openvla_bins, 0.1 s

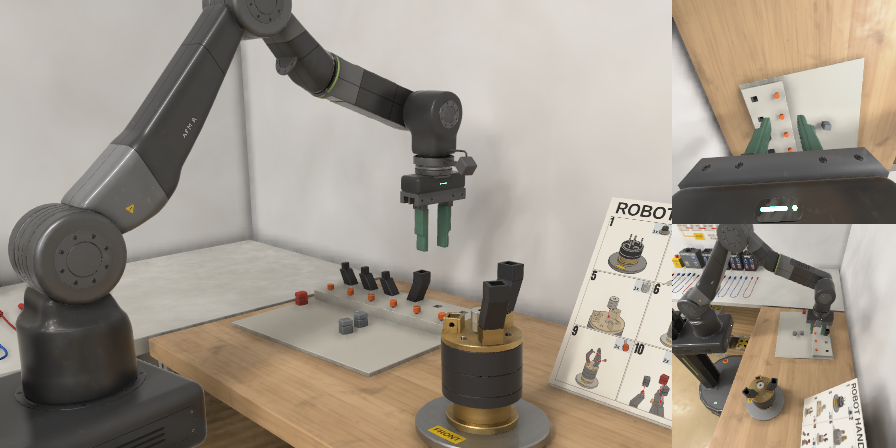R 169 31 1314, 2 98 21, -81 14 -56, 37. Base. Camera 466, -4 -98 -19

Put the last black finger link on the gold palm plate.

127 130 148 128 122 128 87 128 128 128
